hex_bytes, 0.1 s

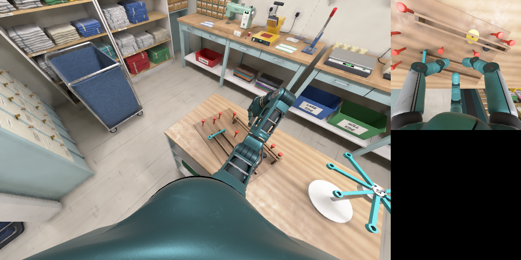R 318 562 449, 6 100 2, 32 0 -95, 30, tips 0 -23 152, 20 12 153, -20 12 152. Base. Head 3 55. Camera 1569, 0 82 58, 100 0 0

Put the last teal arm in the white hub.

7FE80587B800800800CC5800800800800800800800800800800800800800800
